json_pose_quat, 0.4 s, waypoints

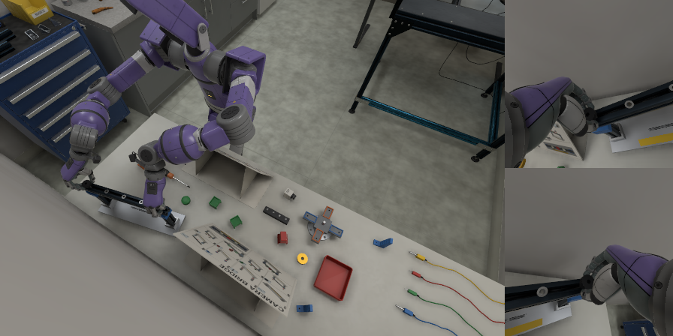R 655 -151 208, 0 1 -100, 91 -42 0, 22, tips 14 29 123, 24 67 125, 6 65 124, -10 41 58. L 587 151 208, 0 1 -100, -90 -43 0, 23, tips 16 -28 124, 23 -66 125, 6 -66 125, -10 -41 58. Base. Camera 725 619 1063, -45 -25 -85, -50 87 1
{"right": {"position": [0.655, -0.151, 0.208], "rotation": [0.002, -0.841, -0.541, -0.002], "gripper": 0.022, "thumb": [0.014, 0.029, 0.123], "index": [0.024, 0.067, 0.125], "middle": [0.006, 0.065, 0.124], "ring": [-0.010, 0.041, 0.058]}, "left": {"position": [0.587, 0.151, 0.208], "rotation": [0.002, -0.845, 0.535, 0.004], "gripper": 0.023, "thumb": [0.016, -0.028, 0.124], "index": [0.023, -0.066, 0.125], "middle": [0.006, -0.066, 0.125], "ring": [-0.010, -0.041, 0.058]}, "base": [0.000, 0.000, 0.000]}

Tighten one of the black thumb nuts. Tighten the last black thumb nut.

{"right": {"position": [0.656, -0.149, 0.208], "rotation": [0.000, -0.980, -0.198, -0.001], "gripper": 0.008, "thumb": [0.018, 0.045, 0.119], "index": [0.022, 0.056, 0.122], "middle": [0.006, 0.061, 0.122], "ring": [-0.010, 0.042, 0.056]}, "left": {"position": [0.587, 0.152, 0.207], "rotation": [-0.001, -0.595, 0.804, 0.000], "gripper": 0.008, "thumb": [0.015, -0.037, 0.122], "index": [0.023, -0.062, 0.124], "middle": [0.006, -0.060, 0.123], "ring": [-0.010, -0.042, 0.056]}}
